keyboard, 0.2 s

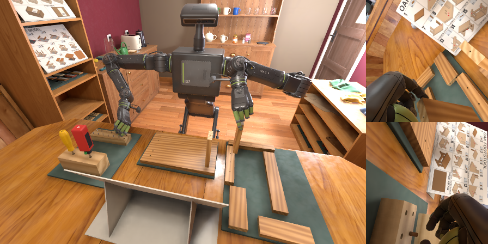R -342 555 714, -54 65 -53, 66 -6 -75, 6, tips 17 32 106, 18 62 108, 6 44 74, -10 40 66, -22 39 59. L 229 397 592, 29 96 -6, 23 -1 97, 37, tips 15 -10 125, 15 -82 126, 6 -44 67, -10 -41 59, -22 -41 54. Base. Camera 1397, 0 56 83, 100 0 0

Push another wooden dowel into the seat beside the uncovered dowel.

R> r1 w1 e7 l4 x1 L> x15
